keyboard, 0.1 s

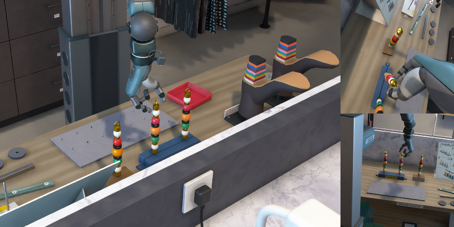R -11 849 1368, 58 80 15, -78 60 -19, 20, tips 15 23 125, 15 71 125, 7 44 74. Base. Camera 1048, 2 54 84, 100 -4 0

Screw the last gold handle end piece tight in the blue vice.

> d1 s1 q12
